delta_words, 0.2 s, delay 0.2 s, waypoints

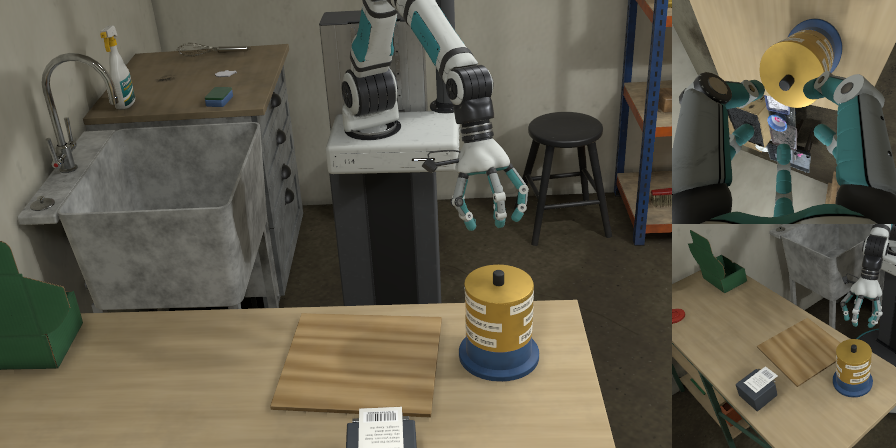R 213 853 1429, 9 91 -40, 87 13 48, 75, tips 0 -45 147, 43 -14 147, 26 37 146, -27 37 146, -43 -14 147. Camera 1972, -5 51 86, 100 10 0

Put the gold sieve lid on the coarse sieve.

done
